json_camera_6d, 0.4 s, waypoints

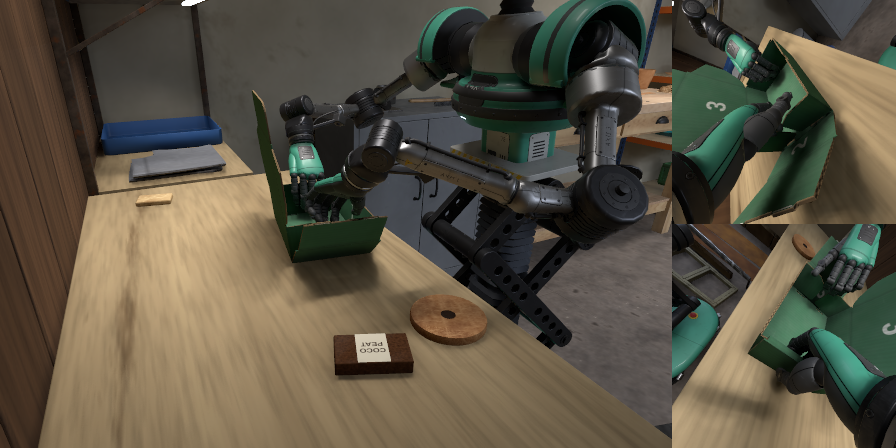R -53 -54 1053, -1 87 49, 27 47 -84, 5, tips 15 43 122, 21 62 124, 4 62 123, -13 62 121, -28 64 109. L -4 23 804, -29 91 31, 30 39 -87, 0, tips 64 -96 80, 23 -72 101, 4 -75 107, -12 -70 101, -31 -62 87. Base. Camera 1241, -1 -92 -40
{"right": {"position": [-0.053, -0.054, 1.053], "rotation": [0.964, -0.119, 0.238, 0.266, 0.474, -0.839], "gripper": 0.005, "thumb": [0.015, 0.043, 0.122], "index": [0.021, 0.062, 0.124], "middle": [0.004, 0.062, 0.123], "ring": [-0.013, 0.062, 0.121], "little": [-0.028, 0.064, 0.109]}, "left": {"position": [-0.004, 0.023, 0.804], "rotation": [0.912, 0.158, 0.379, 0.295, 0.391, -0.872], "gripper": 0.000, "thumb": [0.064, -0.096, 0.080], "index": [0.023, -0.072, 0.101], "middle": [0.004, -0.075, 0.107], "ring": [-0.012, -0.070, 0.101], "little": [-0.031, -0.062, 0.087]}, "base": [0.000, 0.000, 0.000]}

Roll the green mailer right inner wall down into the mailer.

{"right": {"position": [-0.055, -0.057, 1.054], "rotation": [0.964, -0.114, 0.239, 0.262, 0.292, -0.920], "gripper": 0.000, "thumb": [0.018, 0.061, 0.113], "index": [0.021, 0.050, 0.120], "middle": [0.004, 0.056, 0.121], "ring": [-0.012, 0.061, 0.120], "little": [-0.028, 0.063, 0.109]}, "left": {"position": [-0.004, 0.025, 0.805], "rotation": [0.912, 0.158, 0.378, 0.295, 0.387, -0.874], "gripper": 0.000, "thumb": [0.064, -0.096, 0.080], "index": [0.023, -0.073, 0.102], "middle": [0.005, -0.076, 0.108], "ring": [-0.012, -0.070, 0.101], "little": [-0.031, -0.062, 0.086]}, "base": [0.000, 0.000, 0.000]}
